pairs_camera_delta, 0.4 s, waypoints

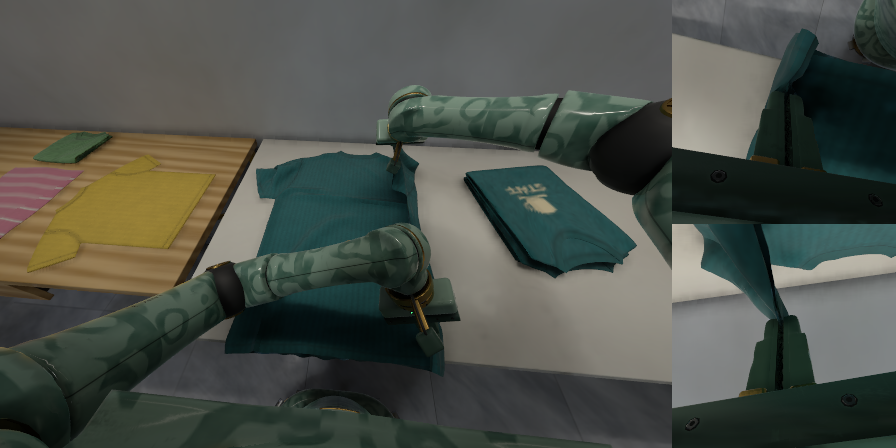R 162 -225 610, 13 -13 98, -99 -1 13, 2. L 173 198 405, 45 75 48, -87 25 43, 2. Base. Camera 489, 0 -62 -78

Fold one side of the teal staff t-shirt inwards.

R: position x=+0 y=+0 z=+0 rotation rx=+0.0 ry=-0.1 rz=+0.0 grip=-2 | L: position x=+23 y=+2 z=-1 rotation rx=+0.1 ry=+0.1 rz=-0.2 grip=-2 | base forward=+0 left=+22 turn_left=+0.0
